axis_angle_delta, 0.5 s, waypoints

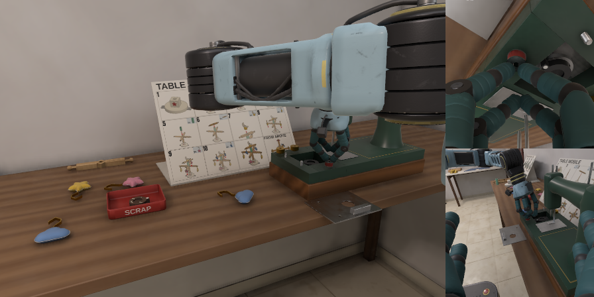R 369 -337 265, 19 98 -7, 98 -20 -9, 112, tips 19 -66 131, 19 66 131, -19 66 131, -19 -66 131. L 473 18 103, 23 -26 -94, 74 67 0, 2, tips 18 6 131, 19 -12 132, -19 -5 131, -19 6 130. Camera -162 516 370, 90 -31 -31, -33 -94 -2

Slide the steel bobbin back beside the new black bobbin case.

right position: 0.0 0.0 0.0; rotation: -0.65 -0.76 0.01 0.1
left position: 6.0 0.3 0.7; rotation: -0.20 -0.98 0.06 0.1; gripper: 0.0; thumb: 0.0 -0.6 -0.2; index: 0.0 1.1 -0.4; middle: 0.0 0.6 -0.3; ring: 0.0 -0.6 -0.3
